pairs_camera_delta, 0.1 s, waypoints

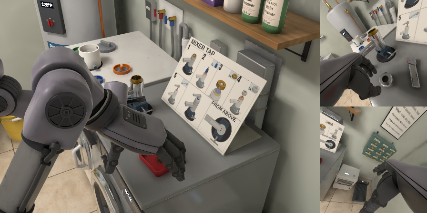R -29 102 572, 1 81 59, 99 -9 11, 96, tips 15 -12 123, 26 105 124, 5 106 125, -16 106 122, -40 102 103. L -135 49 1182, 6 78 63, 25 60 -76, 35, tips 15 -22 124, 23 -72 126, 5 -71 125, -11 -40 66, -27 -38 59. Base. Camera 822, -1 -81 -59

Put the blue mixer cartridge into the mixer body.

R: position x=+0 y=+1 z=+1 | L: position x=-58 y=-16 z=+50 rotation rx=+6.7 ry=-21.2 rz=-31.0 grip=+1 thumb thumb_x=+0 thumb_y=+0 thumb_z=+0 index index_x=+0 index_y=+0 index_z=+0 middle middle_x=+0 middle_y=+0 middle_z=+0 ring ring_x=+0 ring_y=+0 ring_z=+0 little little_x=+0 little_y=+0 little_z=+0 | base forward=+0 left=+0 turn_left=+0.0
